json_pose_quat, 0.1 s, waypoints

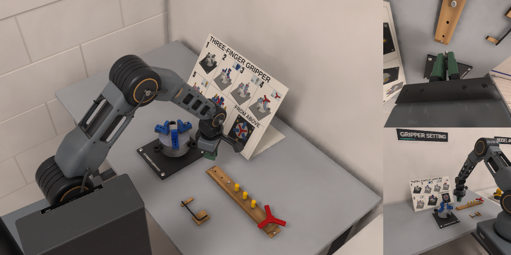R 118 -465 111, -1 -2 -100, -61 79 -1, 8. Base. Camera -637 24 1162, 61 -34 -72, -49 -87 -1
{"arm": {"position": [0.118, -0.465, 0.111], "rotation": [0.005, 0.322, -0.947, 0.006], "gripper": 0.008}, "base": [0.000, 0.000, 0.000]}

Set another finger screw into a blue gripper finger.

{"arm": {"position": [0.190, -0.433, 0.152], "rotation": [0.004, 0.323, -0.947, 0.004], "gripper": 0.000}}
